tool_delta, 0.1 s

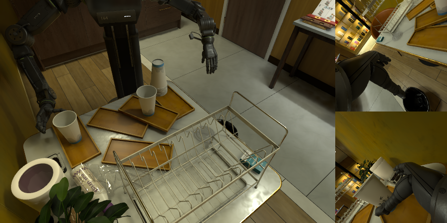R -487 669 607, 87 0 -49, -49 0 -87, 81, tips 13 -20 98, 18 98 99, 3 98 100, -11 99 97, -23 95 80. L 198 627 944, 0 100 0, -20 0 98, 81, tips 13 10 103, 18 -89 104, 3 -89 105, -11 -90 102, -24 -88 86. Base. Camera 1509, 0 71 70, 100 0 0

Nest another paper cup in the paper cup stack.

R500500518t499505503i500495503m500496503r500495503l500496503 B500500500
